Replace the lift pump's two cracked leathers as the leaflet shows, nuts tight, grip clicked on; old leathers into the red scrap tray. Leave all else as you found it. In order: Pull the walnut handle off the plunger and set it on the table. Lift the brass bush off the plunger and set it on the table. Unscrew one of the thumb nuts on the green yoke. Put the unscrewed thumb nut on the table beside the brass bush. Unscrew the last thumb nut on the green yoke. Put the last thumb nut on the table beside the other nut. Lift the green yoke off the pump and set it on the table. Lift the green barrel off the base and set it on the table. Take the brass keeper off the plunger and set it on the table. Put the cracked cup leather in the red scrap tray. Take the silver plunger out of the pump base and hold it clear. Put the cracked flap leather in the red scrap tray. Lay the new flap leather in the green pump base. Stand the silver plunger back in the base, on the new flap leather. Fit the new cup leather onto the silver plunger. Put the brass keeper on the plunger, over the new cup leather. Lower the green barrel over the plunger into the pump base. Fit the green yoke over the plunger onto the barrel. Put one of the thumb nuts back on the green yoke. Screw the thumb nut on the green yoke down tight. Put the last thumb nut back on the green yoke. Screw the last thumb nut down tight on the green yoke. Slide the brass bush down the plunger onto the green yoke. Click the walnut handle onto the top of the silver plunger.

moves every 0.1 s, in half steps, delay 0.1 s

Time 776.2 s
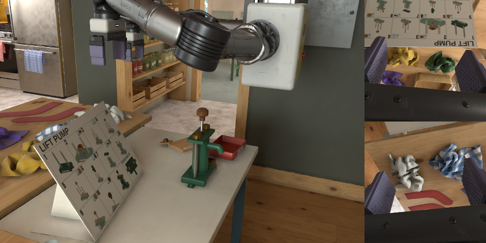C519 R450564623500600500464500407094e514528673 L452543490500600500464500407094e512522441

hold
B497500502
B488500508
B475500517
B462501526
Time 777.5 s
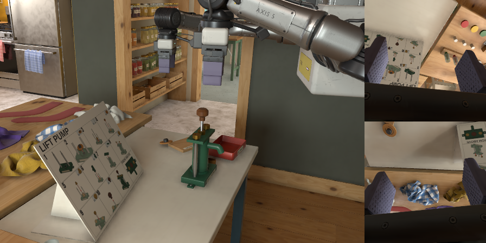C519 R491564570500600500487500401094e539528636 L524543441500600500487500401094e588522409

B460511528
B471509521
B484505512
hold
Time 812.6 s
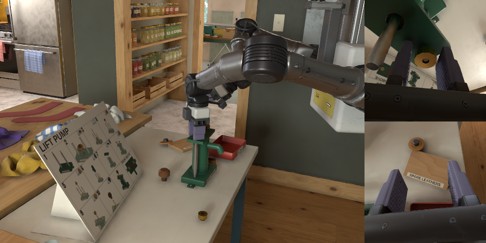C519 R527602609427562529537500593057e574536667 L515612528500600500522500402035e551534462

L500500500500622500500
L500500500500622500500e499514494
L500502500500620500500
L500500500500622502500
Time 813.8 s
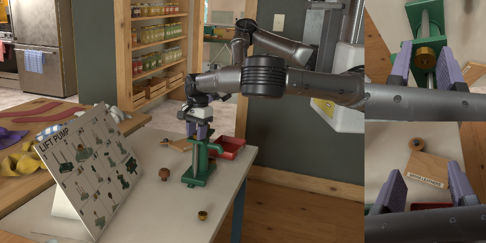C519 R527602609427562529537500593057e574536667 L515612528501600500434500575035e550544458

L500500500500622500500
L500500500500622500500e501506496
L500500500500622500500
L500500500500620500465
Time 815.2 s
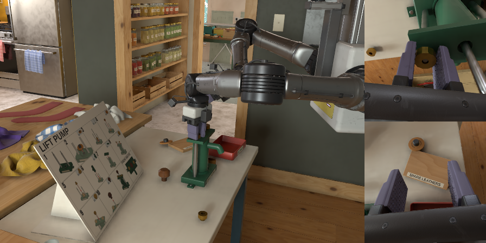C519 R527602609427562529537500593057e574536667 L515612528500600500565500576026e550548457

L500500500500378500500
L500500500500376500500e502486502
L500500500500376500500
L500500500500376500500e502486502
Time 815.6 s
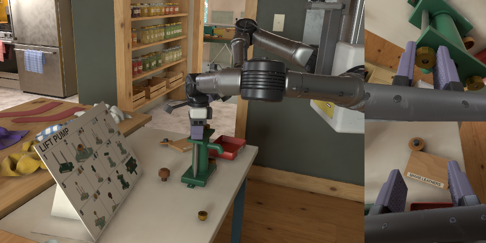C519 R527602609427562529537500593057e574536667 L515612528500600500483500599026e550546457

L500500500500376500500
L500500500500376500500e501484504
L500500500500376500500
L500500500500376500500e501486504
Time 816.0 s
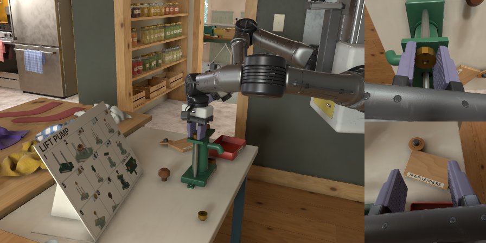C519 R527602609427562529537500593057e574536667 L515612528500600500413500548026e550544458

L500500500500376500500
L500500500500376500500e501484506
L500500500500376500500
L500500500500376500500e503480507
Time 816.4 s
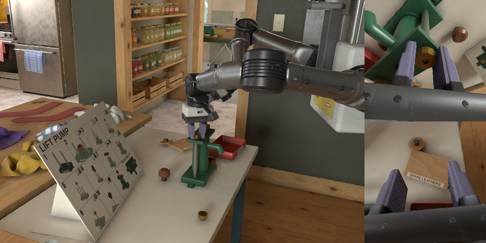C519 R527602609427562529537500593057e574536667 L515612528500600500408500462026e551541459

L500500500500376500500
L500500500500376500500e502480509
L498500500500376500500
L498500500500376500500e502480511
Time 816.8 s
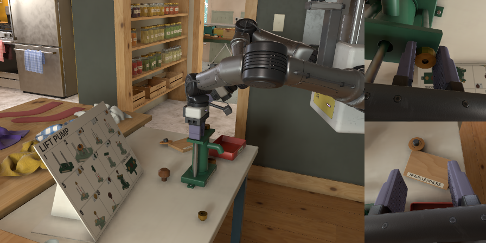C519 R527602609427562529537500593057e574536667 L515612528500600500472500404026e551537460

L498500500500376500500
L498500500500376500500e502480513
L498500500500376500500
L500500500500376500500e503474515
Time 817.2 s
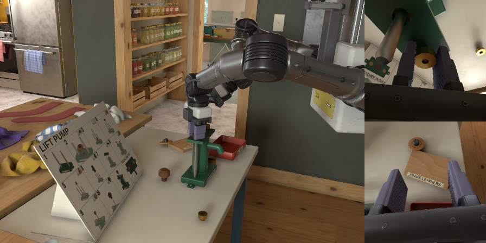C519 R527602609427562529537500593057e574536667 L515612528500600500557500418026e551533462

L500500500500376500500
L500500500500384500510e505472519
L500500500500426500509
L500500500500472500500
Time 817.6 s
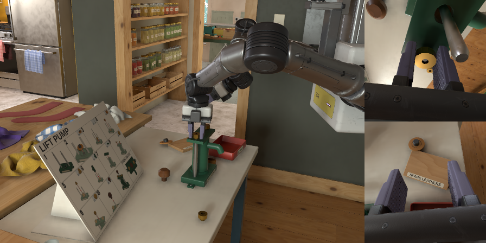C519 R527602609427562529537500593057e574536667 L515612528500600500599500488026e552528466

hold
hold
L500500500500500500500
L500500500500508500500
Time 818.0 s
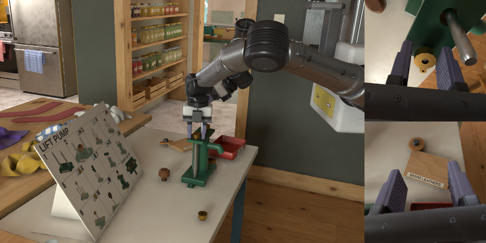C519 R527602609427562529537500593057e574536667 L515612528500600500600500493035e552527466

L500500500500548500500
L500500500500594500500
L500500500500618500500e497522485
L500500500500622500500
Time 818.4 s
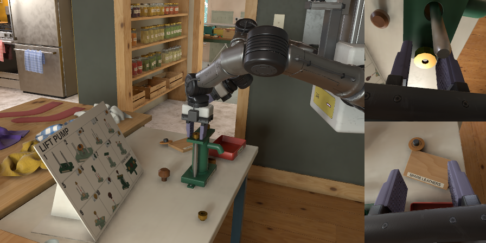C519 R527602609427562529537500593057e574536667 L515612528500600500587500451035e552530464

L498500500500622502500
L500502500500620500500e496524489
L500500500500622500500
L500500500500622500500e497518493
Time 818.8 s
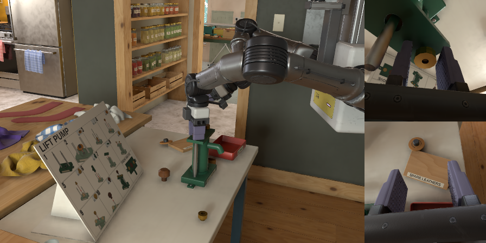C519 R527602609427562529537500593057e574536667 L515612528500600500518500402035e551534462

L500500500500622500500
L500500500500622500500e499512494
L500500500500622500500
L498500500500622502500
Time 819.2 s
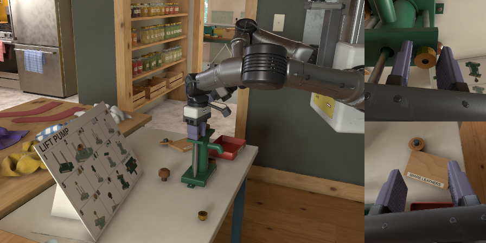C519 R527602609427562529537500593057e574536667 L515612528500600500435501424035e551538460

L500502498500622502500e499514494
L500500500500620500500
L500500500498622500500
L500500500500622500500e499512496
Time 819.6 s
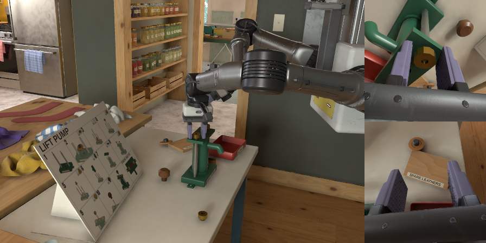C519 R527602609427562529537500593057e574536667 L515612528500600500400500501035e551541458

L500500500500622500500
L500500500500622500500
L500502500500622500500e498514498
L500500500500620500500
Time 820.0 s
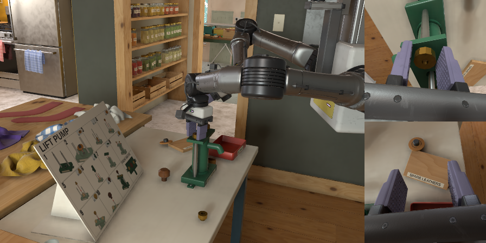C519 R527602609427562529537500593057e574536667 L515612528501600500438500578035e550545457

L500498500500622502500e501504496
L500500500500622500500
L500500500500622500500
L500502500500616500465e501510494
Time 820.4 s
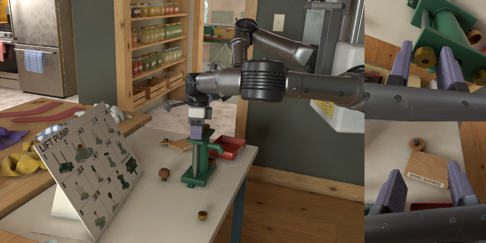C519 R527602609427562529537500593057e574536667 L515612528500600500521500598035e550546457

L500500500500582500500
L500500500500544500500
L500500500500518500500
hold
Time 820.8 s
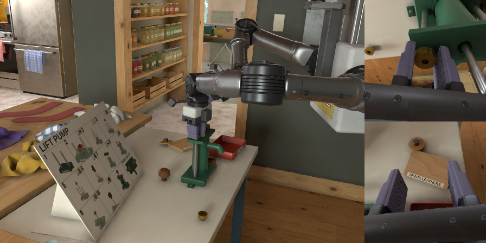C519 R527602609427562529537500593057e574536667 L515612528500600500566500575027e550548456

hold
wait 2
L500500500500450500500
L500500500500400500500e499492504
L500500500500378500500
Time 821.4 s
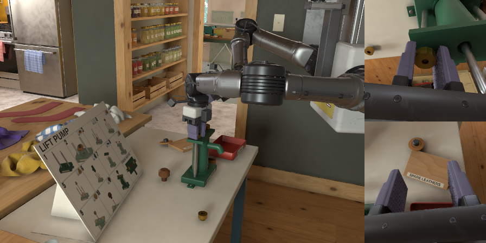C519 R527602609427562529537500593057e574536667 L515612528500600500557500582027e550548456

L500500500500376500500e501484504
L500500500500376500500
L500500500500376500500e502486502
L500500500500376500500
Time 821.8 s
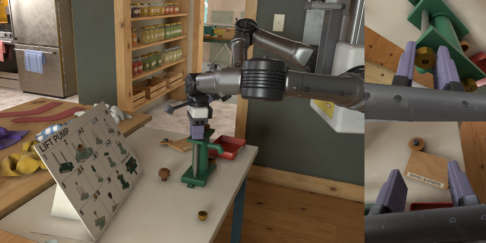C519 R527602609427562529537500593057e574537667 L515612528500600500472500596027e550546457

L500500500500376500500e502486502
L500500500500376500500
L500500500500376500500e501484506
L500500500500376500500
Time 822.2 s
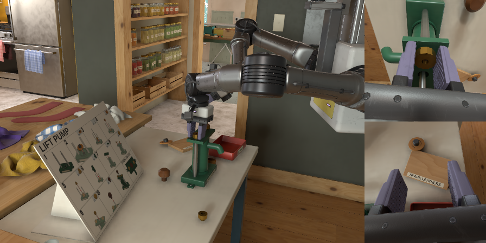C519 R527602609427562529537500593057e574536667 L515612528500600500408500538027e550543458

L500500500500376500500e501484506
L500500500500376500500
L500500500500376500500e503480507
L498500500500376500500
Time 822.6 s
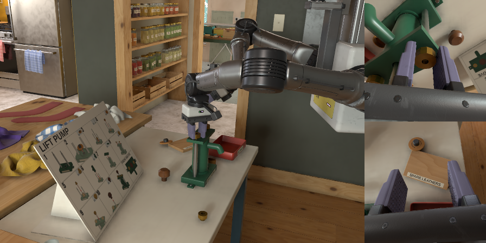C519 R527602609427562529537500593057e574536667 L515612528500600500413500452027e551540459

L498500500500376500500e502480509
L498500500500376500500
L498500500500376500500e502480509
L498500500500376502500
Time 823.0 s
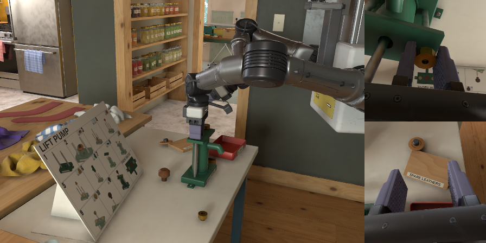C519 R527602609427562529537500593057e574536667 L516612528501600500483500401027e551536461

L498500500500376502500e504476509
L498500500500376500500
L498500500500376500500e503476515
L498500500500376500500
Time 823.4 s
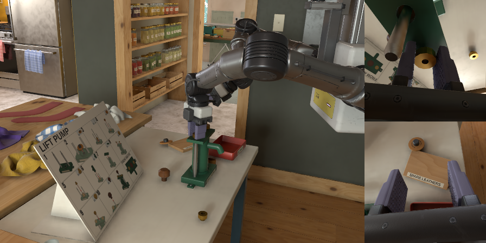C519 R527602609427562529537500593057e574536667 L515611528501600500566500425027e552532463

L498500500500384500510e505474517
L500500498500426500508
L500500498500472500500
hold
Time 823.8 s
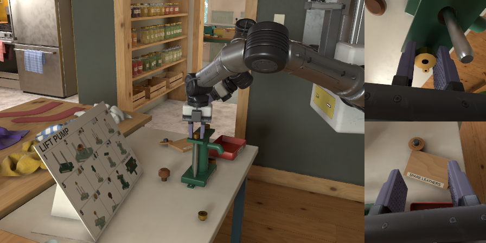C519 R527602609427562529537500593057e574536667 L515611528500600500600500491027e552527466

L500500500
L500500502500500500500
L500500502500508500500
L500500500500550500500
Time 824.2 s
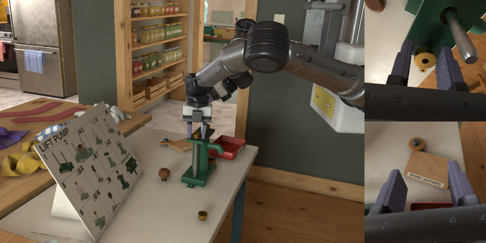C519 R527602609427562529537500593057e574536667 L515611528500600500600500494035e552527466

L500500498500594500500
L500500500500616500500e497522485
L500500500500620500500
L500500502500622500500e498516489
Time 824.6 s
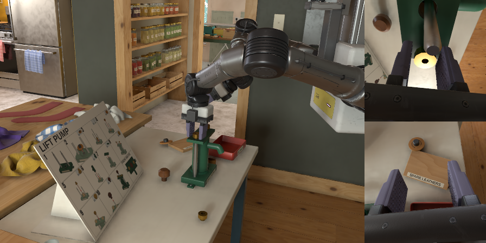C519 R527602609427562529537500593057e574536667 L515611528500600500581500442035e552531464

L500502498500622500500
L500500500500622500500
L500500500500622500500e498520489
L500500500500622500500
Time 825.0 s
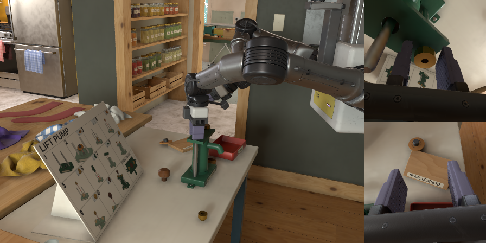C519 R527602609427562529537500593057e574536667 L515611528500600500507500400035e551536461

L500500500500622500500e500514490
L500502500500622500500
L500500500500622500500e499514494
L500500500500622500500
